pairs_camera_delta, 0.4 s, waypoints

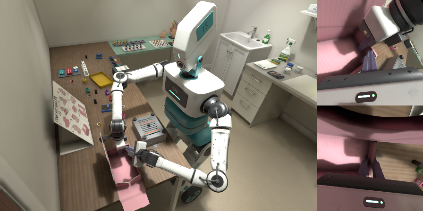R -239 277 1112, -12 67 73, -39 -71 59, 17. L -189 252 1085, -61 -2 79, 14 -99 8, 0. Base. Camera 953, 5 -77 -64

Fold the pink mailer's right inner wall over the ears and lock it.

R: position x=-2 y=-1 z=-1 rotation rx=+2.0 ry=+0.2 rz=+0.5 grip=+12 | L: position x=+22 y=+6 z=-56 rotation rx=-0.1 ry=+0.5 rz=-1.5 | base forward=+0 left=+0 turn_left=+0.0
